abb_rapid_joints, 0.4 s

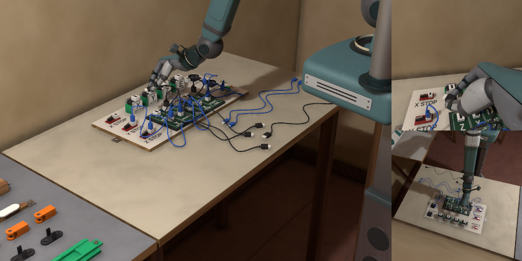R joints -20 60 101 -33 53, 652 249 131, 22 59 -78, 94 -34 1, 4, tips 17 33 124, 16 60 125, 7 45 64. Torso joints 836. Base. Camera -654 1175 867, 67 -56 -49, -64 -76 -1
MoveAbsJ [-19.6,60.0,101.0,-32.8,52.6], vmax, fine, tool0;
g_MoveTo 4.2;
Set_thumb [16.7,33.4,124.4];
Set_index [15.8,60.3,125.5];
Set_middle [6.6,44.9,63.8];
Set_torso [836.2];
Set_base [0.0,0.0,0.0];

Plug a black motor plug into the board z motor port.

MoveAbsJ [-18.0,71.6,91.2,-35.0,51.8], vmax, fine, tool0;
g_MoveTo 0.0;
Set_thumb [17.6,46.0,120.8];
Set_index [17.7,47.9,121.6];
Set_middle [6.6,44.8,63.6];
